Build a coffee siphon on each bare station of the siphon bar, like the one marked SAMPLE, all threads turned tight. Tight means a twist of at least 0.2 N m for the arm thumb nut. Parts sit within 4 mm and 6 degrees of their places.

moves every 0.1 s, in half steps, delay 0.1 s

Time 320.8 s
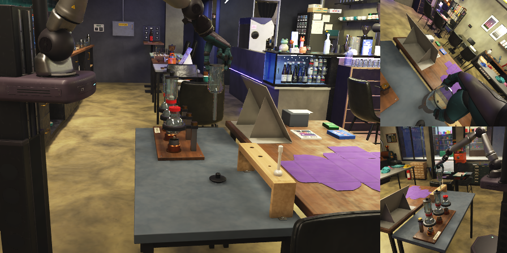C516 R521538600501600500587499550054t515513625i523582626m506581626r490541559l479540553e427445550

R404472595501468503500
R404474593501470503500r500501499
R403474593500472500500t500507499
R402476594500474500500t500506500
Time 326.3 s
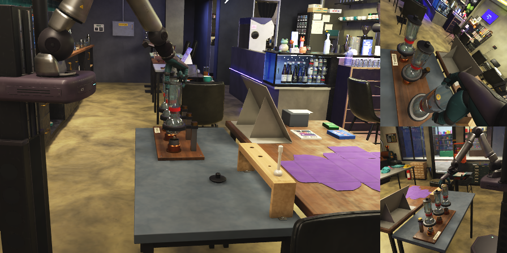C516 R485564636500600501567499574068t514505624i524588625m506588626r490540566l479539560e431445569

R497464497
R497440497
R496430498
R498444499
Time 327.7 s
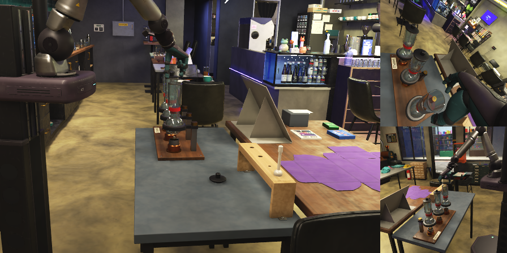C516 R485553636500600501567499574067t515495624i519599625m505554604r490540566l479539560e425442564

Rm501490475
Rm501497490
Rm501499494
Rm500500495
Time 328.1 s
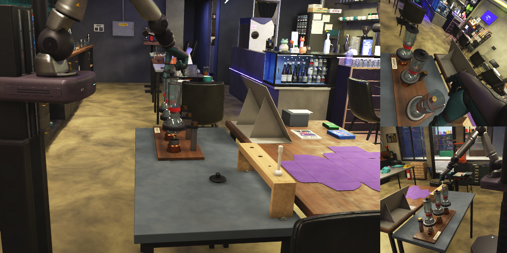C516 R485553636500600501567499574071t515488623i516605624m506543578r490540566l479539560e425442564

R502498490t500511501i500489501
R510502478500502500500
R524506460500506500500t500514501i500486501
R537510440500510500500t500512500i500487500
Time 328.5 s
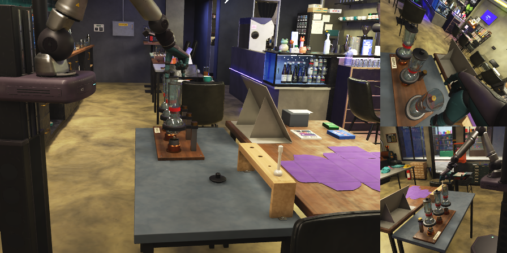C516 R486553634500600501567499574053t515500624i516593625m506544575r490540566l479539560e425443562

R552512420500514500500t500512500i500487500
R564516404500518500500t500512500i500489500
R571518393500522500500t500511500i500488500
R575520389500524500500t500510500i500488500
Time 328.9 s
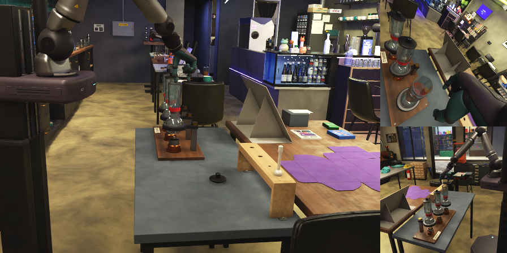C516 R496556619500600501574500567030t515515625i516576626m506544574r490540566l479539560e429445555

R576520387500526500500t500509500i500495500
R574520386500526500500t500508500i500495500
R574520386500528500500t500503499i500494499m500500499
R574518386498530499500t500503500i499497500m500499500
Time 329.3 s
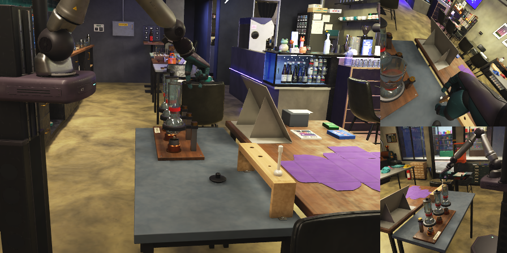C516 R509559601500600501583500555016t515524624i516568625m506544574r490540566l479539560e433448548

R576520387498530499500t500506499i500494499m500500499r500500499
R575518389499530497500t501514497i502488497m500500497r500500497l500500497
R575520389501532498500t499500500i500501500m500500501r500500501l501500500
R576520387500532500500t500495501i499506501m500500502r500500501l500500501
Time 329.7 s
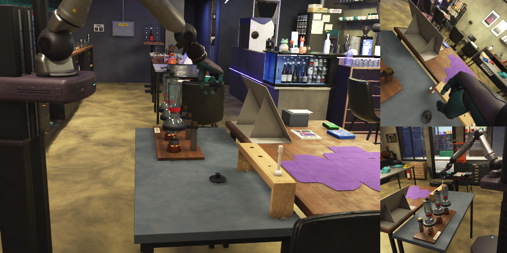C516 R522563583500600501592500540003t516533623i517559624m506543572r490540565l479539558e437452543

R575520389498532499500t499493502
R575520389498532499500
R575518389498532499500
R575518389500532500500
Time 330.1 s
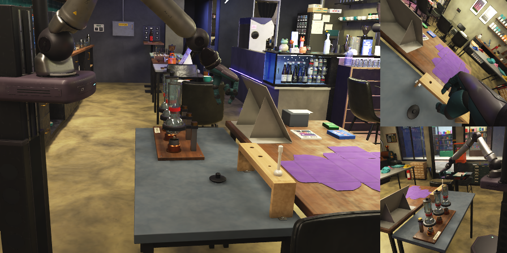C516 R535566564500600500597500522014t515526625i515567625m506544575r490540566l478539560e443458541

R575518389500530500500
R575520389498530499500
R575520389498528499500
R575522389498528499500e543564477
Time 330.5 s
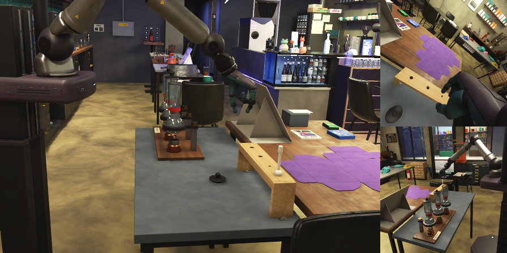C516 R548570545499600500600501505014t515526625i515567625m506544575r490540566l478539560e449466538

R574522391499526497500e543572471
R573524388499524497500e545578472
R572526392499522497500e545584476
R569530397498520499500
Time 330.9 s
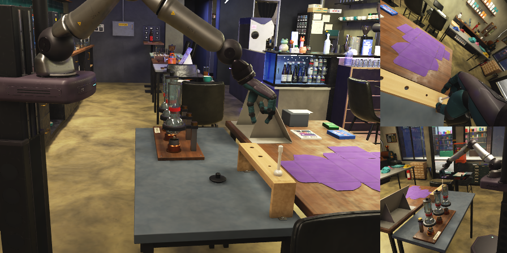C516 R561574527500600500600500491014t515526625i515567625m506544575r490540566l478539560e456478533

R560532413498516499500
R545534432
R527528457
R515520476
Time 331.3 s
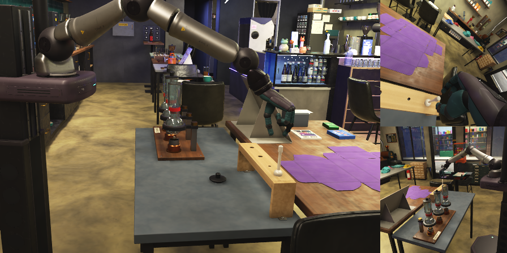C516 R570580514500600500599500484014t515526625i515567625m506544575r490540566l478539560e462492530

hold
hold
hold
hold
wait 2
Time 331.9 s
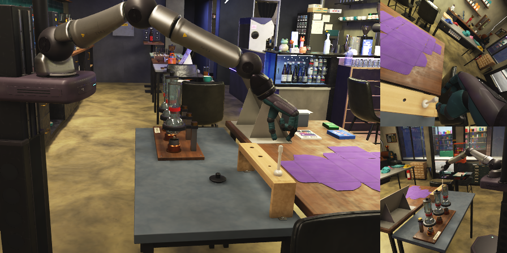C516 R571581513500600499599500484014t515526625i515567625m506544575r490540566l478539560e463494530

hold
hold
R497498503
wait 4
R499516502502502501500
R499534502
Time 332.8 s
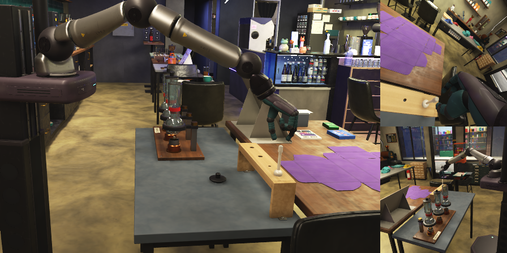C516 R570581513500600499599500484014t515526625i515567625m506544575r490540566l478539560e463494530

R498542504
R499536502
R497522501
hold
